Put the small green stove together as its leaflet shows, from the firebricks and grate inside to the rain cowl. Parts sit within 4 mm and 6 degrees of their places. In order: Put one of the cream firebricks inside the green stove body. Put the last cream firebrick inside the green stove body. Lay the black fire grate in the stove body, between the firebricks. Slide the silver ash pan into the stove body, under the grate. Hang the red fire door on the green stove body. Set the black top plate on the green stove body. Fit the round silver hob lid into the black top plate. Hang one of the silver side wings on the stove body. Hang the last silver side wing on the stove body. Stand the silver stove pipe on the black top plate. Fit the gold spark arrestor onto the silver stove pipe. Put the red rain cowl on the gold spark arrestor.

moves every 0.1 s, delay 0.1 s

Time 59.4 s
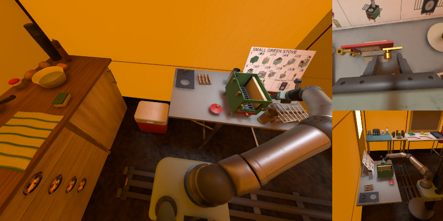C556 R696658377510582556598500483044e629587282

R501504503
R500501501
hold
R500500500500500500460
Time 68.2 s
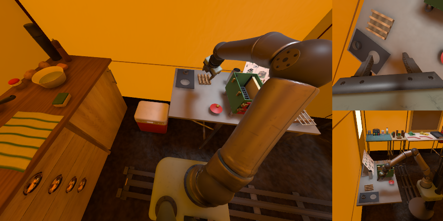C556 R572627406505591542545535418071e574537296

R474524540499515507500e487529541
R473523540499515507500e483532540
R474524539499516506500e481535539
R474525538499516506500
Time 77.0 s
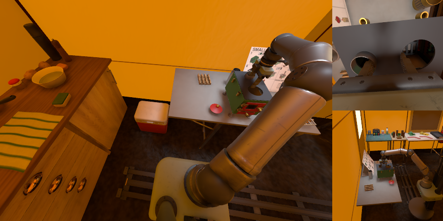C556 R634622377500600499490499401058e594550298

R500501500499500500500
hold
hold
R499500500
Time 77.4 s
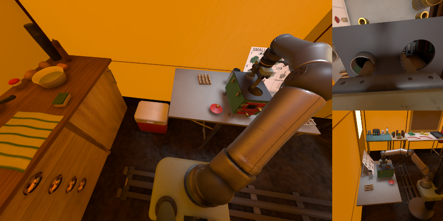C556 R634623377500600497490497401058e594550298

R499502499501500500512
R499500499
R500498500
R500498500
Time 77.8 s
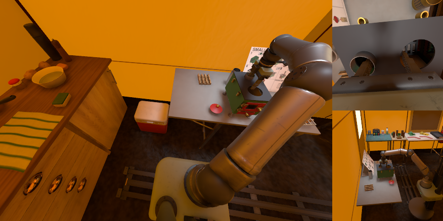C556 R634623376500600497490497401070e594551298

hold
hold
R500490500
R500479501
R500472502
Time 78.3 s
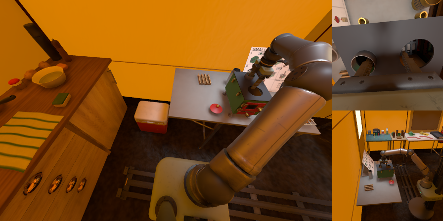C556 R634621376500600498490498401070e594550298

R500471501
R500474500e500499499
R500481500e501500499
R501490500
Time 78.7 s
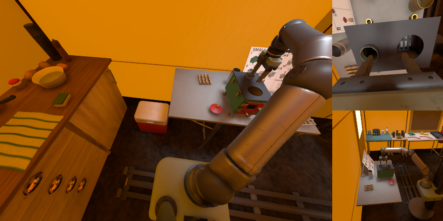C556 R634609377500600498490498401070e593549298

hold
hold
hold
hold
B499494500
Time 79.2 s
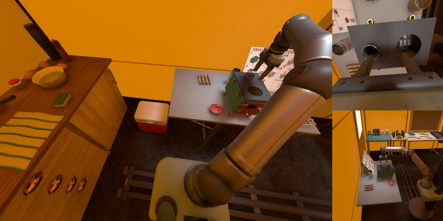C556 R634606377500600498490498401070e593549298

B499482500
B500468500
B500456501
B500447501
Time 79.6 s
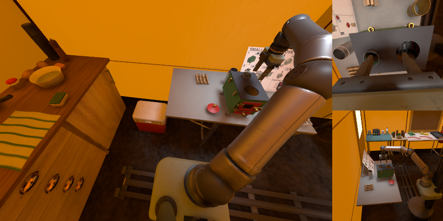C556 R634606377500600498490498401070e593549298

B500442501
B499440501
B499440501
B500443500
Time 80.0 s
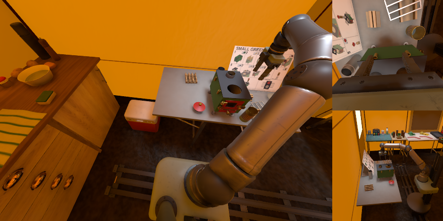C556 R634606377500600498490498401070e596549297

B500449500
B499458501
B499470501
B500482500
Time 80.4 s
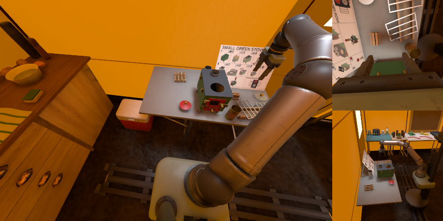C556 R634606377499600498490498401070e593549298

hold
R499500500
hold
hold
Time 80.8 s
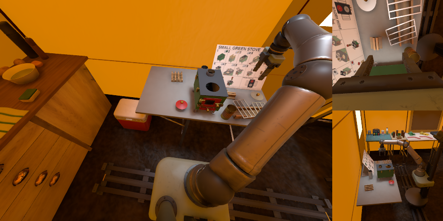C556 R634606377500600498490498401070e593549298

hold
hold
R507507502502496498500
R514515503503492497497
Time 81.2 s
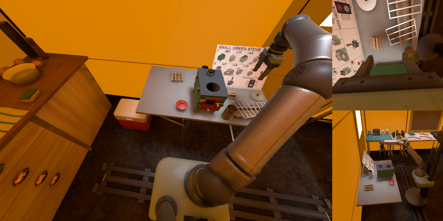C556 R634606377500600498490498401070e593549298

R519522504504489496500
R522525506506487494500
R524526506506486493494
R524526505505485493488
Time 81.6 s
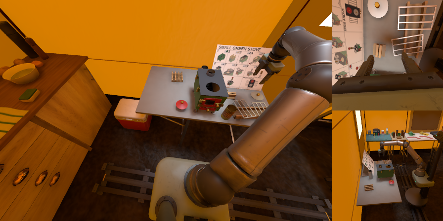C556 R643617379507600506509505401061e596551297

R524527505505485493500
R525526505505486492493
R525526506505486492500
R524526506504486492500
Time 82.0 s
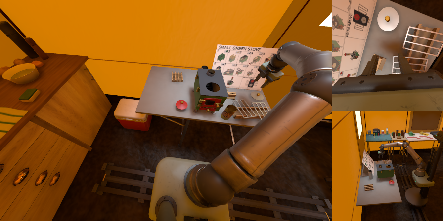C556 R654628382516597516532510406048e601554295

R525526505504486491500
R524525505504486491500e514512496
R524525505503487491500e515514497
R524525506503487490497e513515499
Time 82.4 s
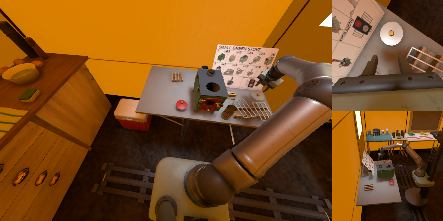C556 R665640384524594525553509416048e607559294

R523525506503487490497
R521524505502488490500
R516520506502491492500
R511515505501493494500
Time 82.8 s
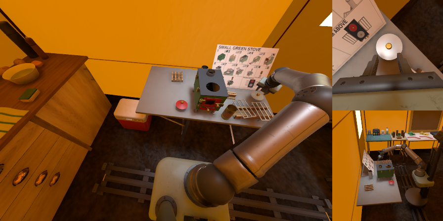C556 R675651386532588534569503428045e612566294

R506508503
hold
hold
hold
R503510503501500499500
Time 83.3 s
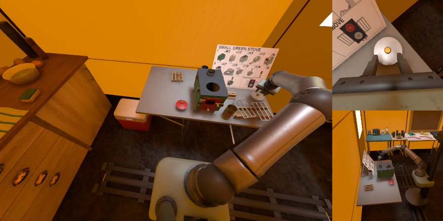C556 R677654388534587536572500431045e613569295

R507520507
R508522508
R507516507
R505511504
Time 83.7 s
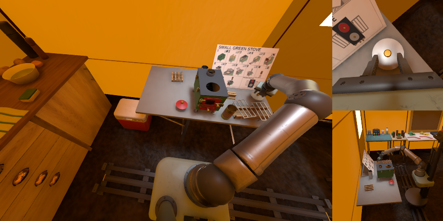C556 R680661390535586536572500431045e615575298

R503508503
hold
R500501501
R500500500500500500460
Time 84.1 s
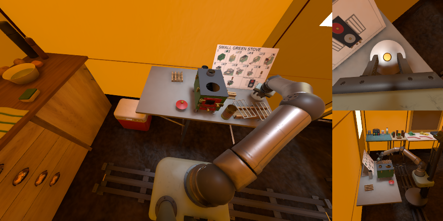C556 R681664391535586536572500431045e616578300

R500500500500500500460
R500500500500500500460
R500500500500500500481
hold
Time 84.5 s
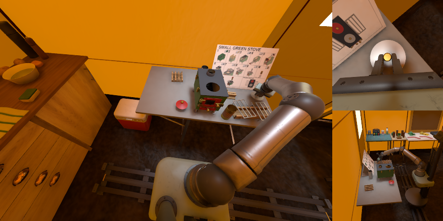C556 R681664391535586536572500431019e616579300

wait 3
R500486500
R499472500
R491466498
R481469496500499500500
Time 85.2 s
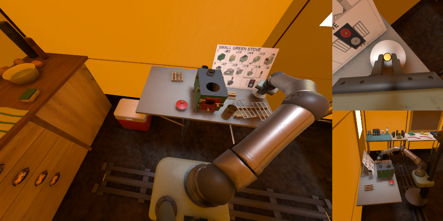C556 R681658391535587536572500431019e615576299

R470471492500498500500e487465485
R462472489500498500500e483461483
R458472489500497500500
R457471489499496500500
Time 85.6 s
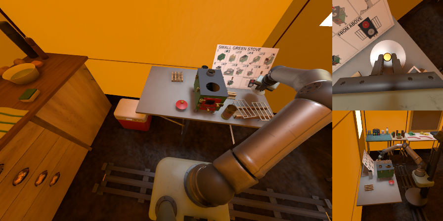C556 R669646388534586537574500433019e608560293

R459470488499495501500
R459469488500495501500
R460468488500495500500
R460468488500494500500
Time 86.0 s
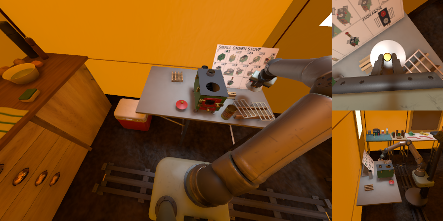C556 R648631382531587539579500438019e598545285

R460469487499494501500
R460469487499494501500e478478476
R459470487500493500500e477479476
R458472486500493500500
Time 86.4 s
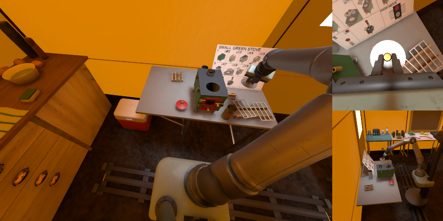C556 R632619377527587541584500445019e587533275

R456475486500493500500
R454478486500493500500
R452483486500492501500
R451488487500492501500
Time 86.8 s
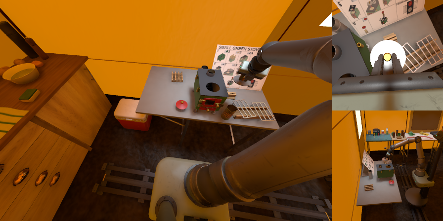C556 R610607370522587544590500455019e573525265

R451494487501492500500
R449500487501492500500
R451507489500491500500
R454512492500491500500
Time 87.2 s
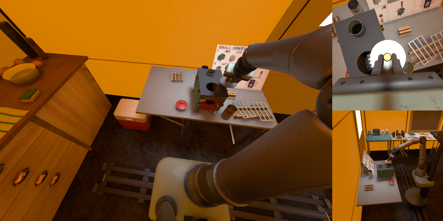C556 R588606365516587547594500467019e555520258

R464514496501493500500
R474512500501495500500
R487507501
hold
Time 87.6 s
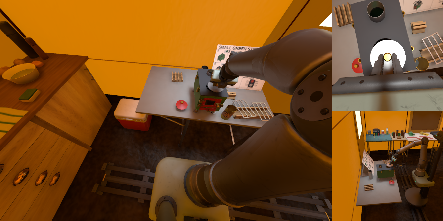C556 R573612363512587549597500476019e545519257

hold
hold
hold
R501502507
R501505514
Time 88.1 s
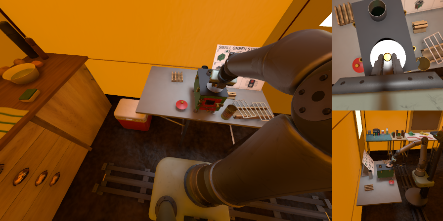C556 R573612363512587549597500476019e546519257

R502507514e533505510
R500508508
R500509504
R499509501500499500500
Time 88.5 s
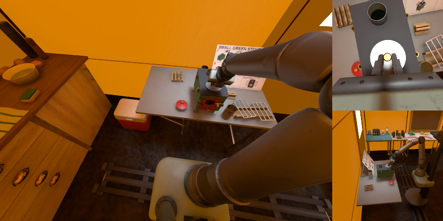C556 R574616368512587549597500476019e558521261

hold
hold
R500500500
hold
R500501500500500500521
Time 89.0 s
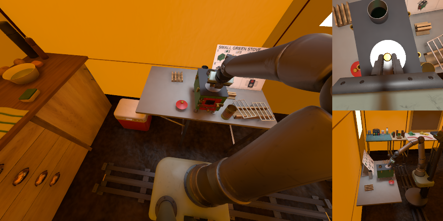C556 R574618369512587549597500477019e560521262

hold
R500500500
R500499500
hold
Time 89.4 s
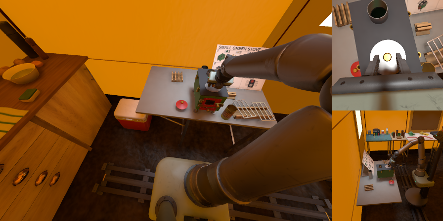C556 R574618369512586549597500477040e560521262

hold
R502489493
R505479486
R517480482499499500500
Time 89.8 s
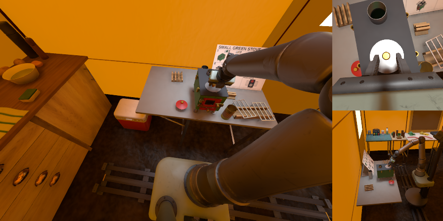C556 R574614366512586549597500477040e557521260

R532485482499497500500
R543489482499496500500
R546494483499497500500
R550502484499497501500
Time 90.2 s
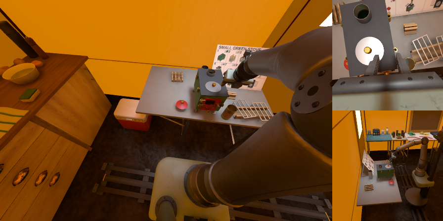C556 R590608358510587548598500481040e546519257

R548509486499497500503
R548516489499497500500
R546522490499497500500
R544527492499497500500
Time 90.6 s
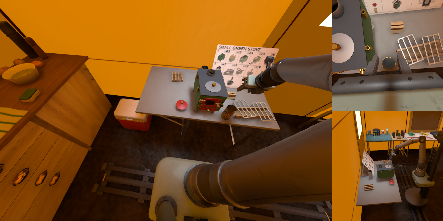C556 R608612353507588547599500485043e564521254

R541531493499497500500
R540532494499497499500
R540532493499497499503
R540531492499497500500
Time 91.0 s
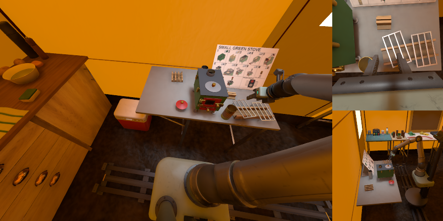C556 R629627349505589546600500490043e585529254

R541529491499497500500
R542527490499497500500e537526496
R544525489499497500500e536528495
R545523488499498500500e532528495
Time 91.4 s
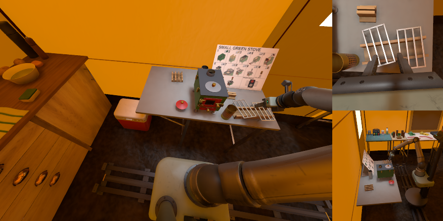C556 R648640345502589545600500496046e603540253

R542521489499498500500
R534518492500498500500
R524515496500498499500
R512508499
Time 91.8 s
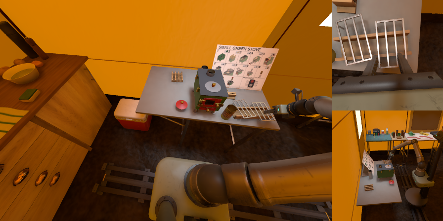C556 R665649340500590544600501499046e616552251

hold
R500500500
R500500500
R500501502
R500507512
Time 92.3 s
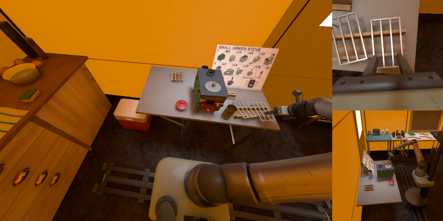C556 R667651340500590544600500500046e618554252

R501515522
R500519524
R500519519499500500500
R500515512
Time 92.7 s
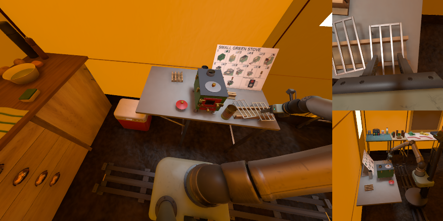C556 R667656348500590544600500500046e621559258

R500510507
R500505502
hold
R500500500
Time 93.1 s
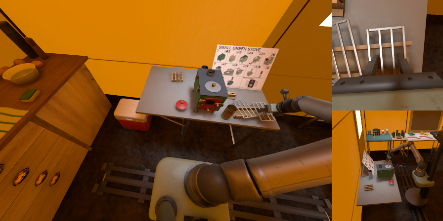C556 R667661352500590543600500500046e622562262

R500500500500500500460
R500500500500500500460
R500500500500500500460
hold
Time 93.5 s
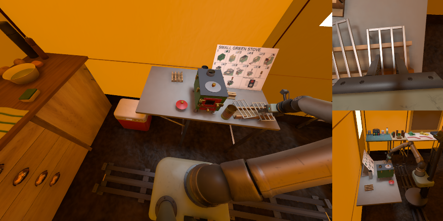C556 R667661352500590543600500500033e622562262

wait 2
R500487500
R498473501
R492465503500501500500
R484466506
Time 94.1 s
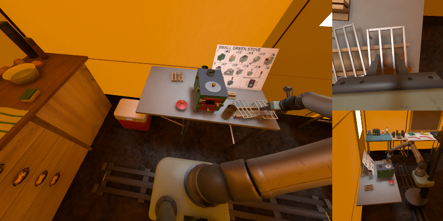C556 R666654352500590543600500499033e620559262

R473467509500501500500
R466468512500502500500
R464468514
R464468514500501500500
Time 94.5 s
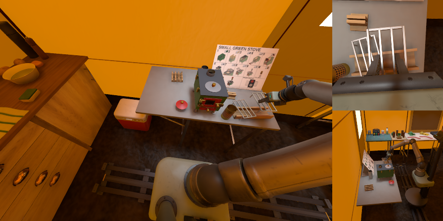C556 R654639357502590543600500497033e611548262

R464467514500502501500
R464467514500502501500
R464469514500502500500e475482501
R462471514e474484501
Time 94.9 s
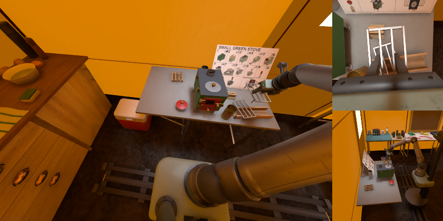C556 R638624363502590543600500494033e598537264

R460475514500501500500
R458478514500502500500
R457484514
R457490515500501501500
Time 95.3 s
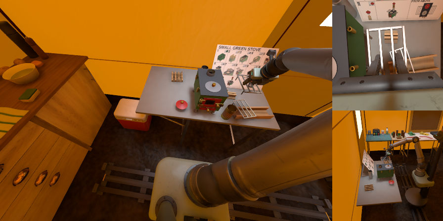C556 R622615369504590543600500492033e585530266

R465497514500501501500
R476501512501501500500
R488502506
hold
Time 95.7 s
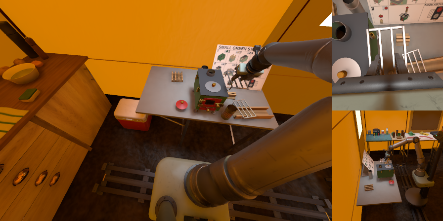C556 R606613375504590543599500490033e578528269

R500499500
hold
hold
hold
R501505507
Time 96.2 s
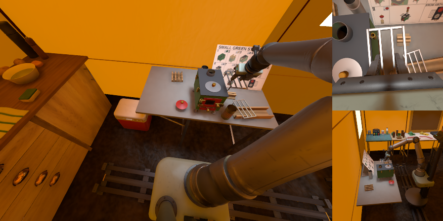C556 R606613375504590543599500490033e578528269

R501510513499500500500
R500512510
R500511502
R500512499
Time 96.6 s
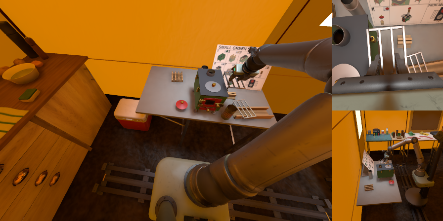C556 R606617379504591542599500490033e580530273

R500513500
R500513500
R500512499
R500507500
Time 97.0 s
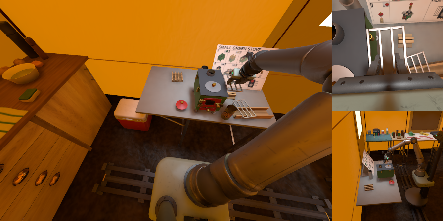C556 R606623379504591542599500490033e582531275

hold
hold
R500501500500500499511
R500500500
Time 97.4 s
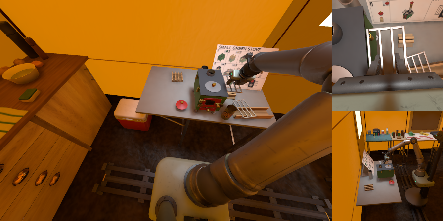C556 R606624379504590543599501490033e583531275

hold
hold
hold
hold
R502488494500503502500
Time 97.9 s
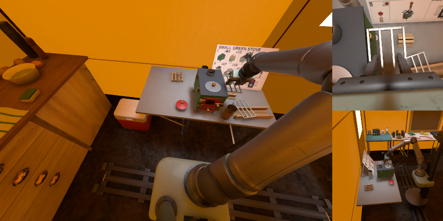C556 R606624379504590542599500490044e582531275

R505476487499508504500
R512474484498516507500e492492487
R520480485497524511500e497496492
R525487485496528513500
